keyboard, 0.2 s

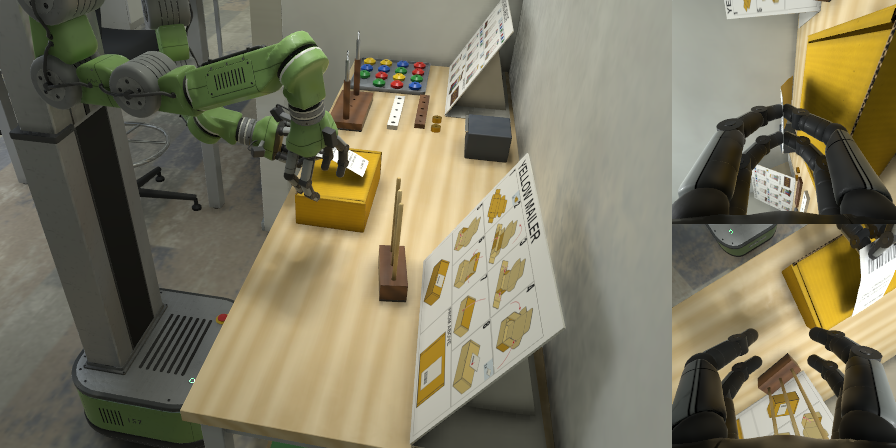R -21 561 939, 13 97 21, 61 -25 75, 56, tips 19 -36 147, 18 36 147, -18 37 147, -18 -36 147. L -24 599 1129, 97 17 -15, -17 98 2, 0, tips 19 3 145, 18 -7 145, -18 -6 146, -18 4 145. Base. Camera 1583, 1 58 82, 100 -2 0

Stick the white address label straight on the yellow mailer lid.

R> x1 L> f15 w1 j1
